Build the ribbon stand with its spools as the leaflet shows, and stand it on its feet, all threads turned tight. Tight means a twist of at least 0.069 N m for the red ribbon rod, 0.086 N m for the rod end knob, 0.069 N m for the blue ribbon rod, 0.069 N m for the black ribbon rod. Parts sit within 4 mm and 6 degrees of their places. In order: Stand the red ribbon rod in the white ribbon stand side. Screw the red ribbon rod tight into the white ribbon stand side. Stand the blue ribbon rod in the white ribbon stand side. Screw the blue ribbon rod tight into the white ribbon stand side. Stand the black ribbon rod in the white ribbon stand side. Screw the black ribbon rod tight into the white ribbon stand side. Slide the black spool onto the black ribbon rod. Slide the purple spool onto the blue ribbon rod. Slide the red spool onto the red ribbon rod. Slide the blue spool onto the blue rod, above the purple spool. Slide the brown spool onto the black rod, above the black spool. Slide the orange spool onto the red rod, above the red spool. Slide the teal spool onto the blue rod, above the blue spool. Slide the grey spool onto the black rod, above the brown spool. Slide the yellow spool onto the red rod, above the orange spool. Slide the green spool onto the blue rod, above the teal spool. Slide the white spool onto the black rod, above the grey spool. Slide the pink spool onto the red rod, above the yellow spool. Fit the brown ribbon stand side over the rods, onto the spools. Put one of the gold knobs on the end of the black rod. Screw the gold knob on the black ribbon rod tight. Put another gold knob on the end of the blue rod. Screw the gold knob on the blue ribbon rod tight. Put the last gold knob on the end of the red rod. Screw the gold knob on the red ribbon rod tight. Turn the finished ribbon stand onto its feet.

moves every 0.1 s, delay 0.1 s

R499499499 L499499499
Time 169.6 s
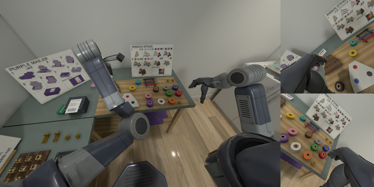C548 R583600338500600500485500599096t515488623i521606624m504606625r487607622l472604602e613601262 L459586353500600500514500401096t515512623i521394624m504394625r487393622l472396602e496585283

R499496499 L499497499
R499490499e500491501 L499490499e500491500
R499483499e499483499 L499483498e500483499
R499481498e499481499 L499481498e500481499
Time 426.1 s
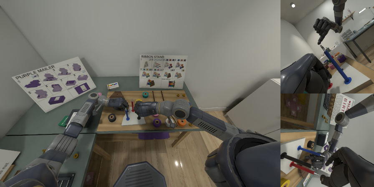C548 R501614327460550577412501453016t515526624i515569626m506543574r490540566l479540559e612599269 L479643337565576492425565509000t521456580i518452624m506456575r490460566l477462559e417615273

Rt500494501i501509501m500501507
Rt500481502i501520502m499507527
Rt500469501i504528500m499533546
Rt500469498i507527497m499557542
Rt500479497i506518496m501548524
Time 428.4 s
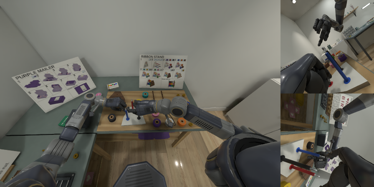C548 R497614327463558572410498456084t515499624i523596627m507599625r490540566l479540559e608600276 L473640336562579496421562501000t521456580i518452624m506456575r490460566l477462559e413617266

R462492503470513495500t500505500i500494499m500494500 L448470481493477513500
R462492504469513495500t500503500i500498499m500495500 L448470481493477513500
R462493504468513496500i500497500m500496500 L448470481492477513500e481494471
R462494504468513496500t499500500i500501500m500499500 L449469481492477513500e478489476
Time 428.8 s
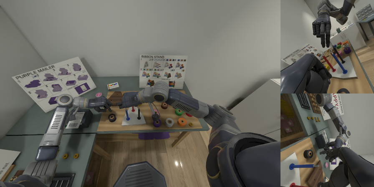C548 R485612328477584549404490473067t515507624i523589626m506589625r490540566l479540559e589596301 L454630330547588505416547472000t521456580i518452624m506456575r490460566l477462559e405619248

R462496505469513496500t500506500i500497500m500497500 L449470481493478513500e478486480
R463499505470512496500t500501500m500499500 L448470482493478513500e478482483
R465506505470512496500t501505500i500498500m500496500 L449470482492477513500e477477486
R468514505472512496500t500497500i500499500m500499500 L450471483492477513500e476475488
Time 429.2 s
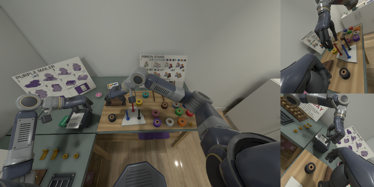C548 R466611329490600501400490501060t515511624i523587625m506586625r490540566l479540559e568589314 L427615321524597508427523436000t521456580i518452624m506456575r490460566l477462559e396613238

R474522504477510497500m500501500 L452473484493478513500e477474490
R482527503483507498500m500501500 L456478485494480512500e481475491
R489530502489505499500m500501500 L472495490496487507500
R494532501494503500500 L489511495498494503500
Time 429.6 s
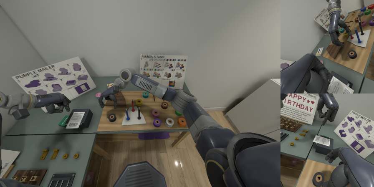C548 R455618330493595469401498516061t515509625i523586625m506585625r490540566l479540559e554590315 L407605315505600503447505415000t521456580i518452624m506456575r490460566l477462559e386603233

R498534500497502500500e496512494 L498511498
R500533500
R501528499
R502522499
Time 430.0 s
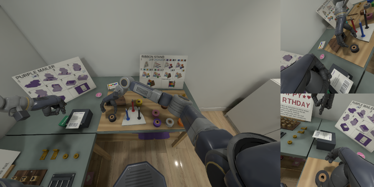C548 R452635330492591460402501521062t515508624i523586625m506585625r490540566l479540559e551596312 L401608313501600500455501411000t521456580i518452624m506456575r490460566l477462559e387604231

R502512499
R501503499
hold
hold
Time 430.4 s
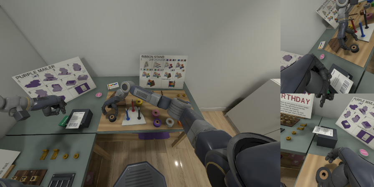C548 R452641330492591460402501521062t515508624i523586625m506585625r490540566l479540559e551599311 L401608313501600500455501411000t521456580i518452624m506456575r490460566l477462559e387604231

hold
hold
R502498499
R503498499 L502499499
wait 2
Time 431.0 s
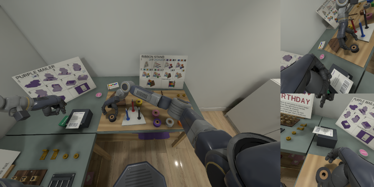C548 R452640330492592461402501521062t515508624i523586625m506585625r490540566l479540559e551598311 L401608313501600500455501411000t521456580i518452624m506456575r490460566l477462559e387604231

hold
R500511500
R499523501
R500525500
